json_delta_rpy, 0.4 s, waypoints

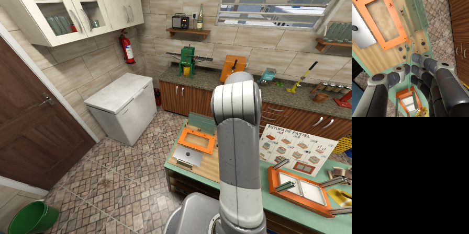R 680 32 352, 13 -6 -99, 88 -46 14, 0, tips 0 -12 175, 30 10 178, 0 9 178, -30 9 178. Base. Camera 16 184 934, 66 24 -72, 34 -94 0

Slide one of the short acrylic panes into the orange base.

{"arm": {"position": {"x": -44.4, "y": -143.9, "z": 15.5}, "rotation": {"roll": -0.3, "pitch": 0.5, "yaw": -14.3}, "thumb": {"thumb_x": 0.0, "thumb_y": 25.4, "thumb_z": -14.1}, "index": {"index_x": 0.0, "index_y": -13.0, "index_z": -6.1}, "middle": {"middle_x": 0.0, "middle_y": -15.2, "middle_z": -6.8}, "ring": {"ring_x": 0.0, "ring_y": -13.4, "ring_z": -6.0}}}
